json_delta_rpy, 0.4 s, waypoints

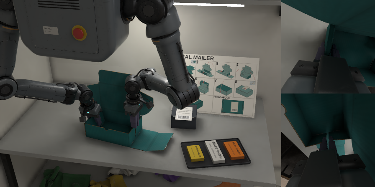R 281 -77 79, 0 0 -100, 99 -11 0, 9. L 308 136 30, 31 -7 -95, -9 -99 4, 25. Base. Camera -948 -537 994, 82 28 -50, 31 -95 -3

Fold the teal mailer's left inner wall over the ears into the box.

{"right": {"position": {"x": -3.7, "y": -1.5, "z": -7.5}, "rotation": {"roll": -0.2, "pitch": 0.5, "yaw": -0.1}, "grip": 0.11}, "left": {"position": {"x": 0.0, "y": 8.0, "z": -8.0}, "rotation": {"roll": 1.8, "pitch": -0.2, "yaw": 0.1}, "grip": 0.00}, "base": {"forward": 0.2, "left": 0.2, "turn_left": 0.0}}
